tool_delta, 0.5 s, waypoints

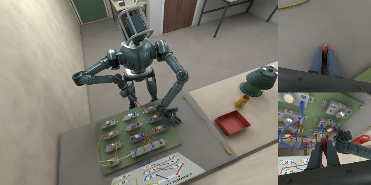R -100 796 523, 53 75 -38, 58 0 82, 12. L 247 989 413, 73 65 -21, -28 0 -96, 12. Base. Camera 1005, -7 80 59, 100 9 0

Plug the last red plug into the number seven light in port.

R489416513506500508488 L605501408489488462488 B500500500
